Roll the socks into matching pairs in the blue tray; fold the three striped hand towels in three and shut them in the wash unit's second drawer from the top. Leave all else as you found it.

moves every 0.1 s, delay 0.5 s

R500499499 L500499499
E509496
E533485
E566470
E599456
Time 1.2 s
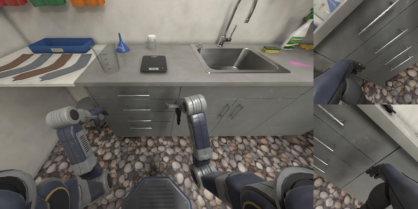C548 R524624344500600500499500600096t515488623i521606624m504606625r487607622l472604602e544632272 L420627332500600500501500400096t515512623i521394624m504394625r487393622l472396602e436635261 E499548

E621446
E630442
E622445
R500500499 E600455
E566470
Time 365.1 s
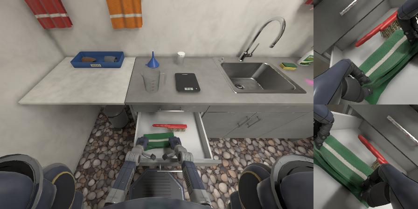C552 R521705314493599510482489598001t517534625i522550626m502549625r487547622l472549609e537627213 L476705313507599509482511402002t516465625i521449626m505449625r488453622l472451610e451628213 E500552

R500498498 L499498498
R500494499501500500500 L500494499501500500500
R500491501502500501500 L500491501
R500487503502500501500 L499487503502500500500
R501485505502500500500 L500485505503500500500
R500485506502500500500 L500485506503500499500
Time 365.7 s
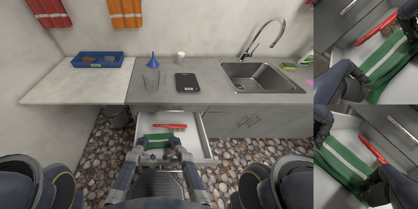C552 R520705313493599510482489598001t517534625i522550626m502549625r487547622l472549609e537627212 L476705313507599510482511402002t516465625i521449626m505449625r488453622l472451610e451628213 E500552

R500485506503500501500 L500485507502500499500
R500484508503500501500 L500484509502500499500
R500484511503500501500 L500483511503500500500
R500483514 L500483513503500500500
R500484515502500500500 L500484515503500499500
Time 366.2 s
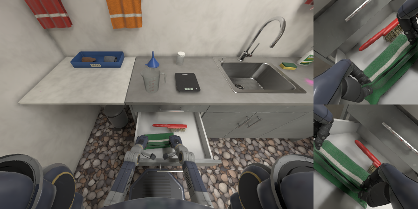C552 R521699315493599513482486597001t517534625i522550626m502549625r487547622l472549609e537626211 L476699315507599513482514403002t516465625i521449626m505449626r488453622l472451610e451627211 E500552

R501484516503501500500 L499485516503500499500
R500486515503500501500 L499486516503500500500
R500487516503500501500 L500488516503500500500
R500489516503500500500 L500489516503500499500
R500490517503500500500 L500490517
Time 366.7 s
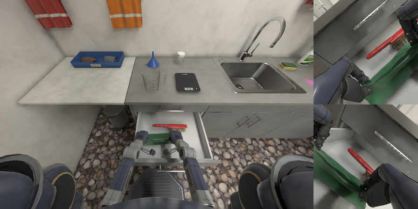C552 R520690321491598518482481597001t517534625i522551626m502549625r487547622l472549609e537627212 L476690321508598518482519403002t516465625i521449626m505449626r488453622l472451610e450628212 E500552

R500491517503500501500 L500490517502500500500
R500491516503500501500 L500492516503500500500
R500493515 L500493515503500499500
R500495512502500500500 L500495512
R500497508 L500497508502500500500
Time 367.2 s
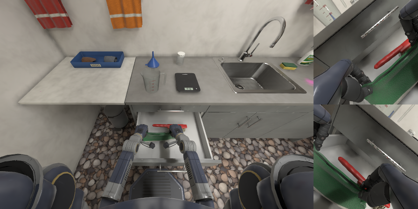C552 R520683330491597523482476595001t517534625i522551626m502549626r487547622l472549609e538630217 L476683330510597523482524405002t516465625i521449626m505449626r488453622l472451610e449630218 E500552

R500498503 L500498503
R501498500501501500500
L500499499
hold
R500500500
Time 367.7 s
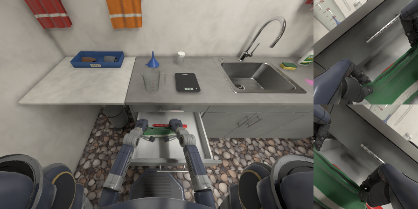C552 R520680339490596527483472594001t517534625i522551626m502549626r487547622l472549609e541633224 L476679339510596527483528406002t516465625i521448626m505449626r488453622l472451610e446633225 E500552

hold
hold
R500499499
hold
hold
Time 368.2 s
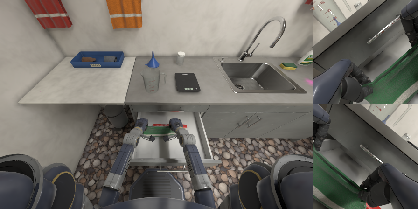C552 R521679339490596527483471594001t517534625i522551626m502549626r487547622l472549609e541632224 L476679339510596527483529406002t516465625i521448626m505449626r488453622l472451610e446633225 E500552

R500497502 L500497502
R500494506 L500494505
R500492507 L500492507
R500493506 L500492507
R500494504 L500494504
hold
R500502495 L500502495
